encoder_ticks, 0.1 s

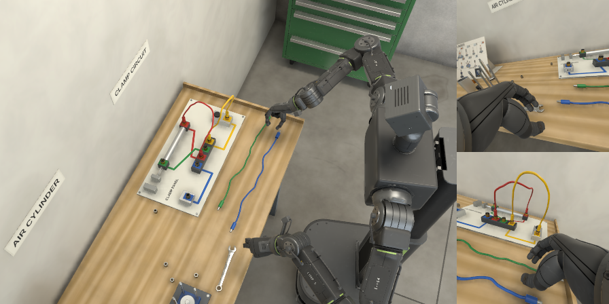R joints 18 78 -40 135 29 -56 99, 440 -254 110, 18 40 -90, 91 -40 1, 26, tips 12 20 104, 20 58 105, 6 59 106, -8 34 55, -18 33 50. L joints 8 66 -25 134 31 -61 84, 450 231 109, 17 -41 -90, -94 -33 -3, 26, tips 12 -20 104, 20 -59 105, 6 -59 105, -8 -34 55, -18 -33 50. Torso joints 798. Base. Camera 440 791 1600, 9 -51 -85, -99 -15 -1
2252,2938,1596,3587,2377,1414,3174,26,12,20,104,20,58,105,6,59,106,-8,34,55,-18,33,50,2140,2796,1761,3568,2397,1355,3000,26,12,-20,104,20,-59,105,6,-59,105,-8,-34,55,-18,-33,50,798,0,0,2048

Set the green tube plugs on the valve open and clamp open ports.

2302,2906,1584,3560,2418,1331,3071,26,12,20,105,20,59,105,6,59,106,-8,34,54,-18,33,49,2270,2713,1674,3511,2409,1283,2855,26,12,-20,104,20,-59,105,5,-59,105,-8,-34,55,-18,-33,50,798,0,0,2048
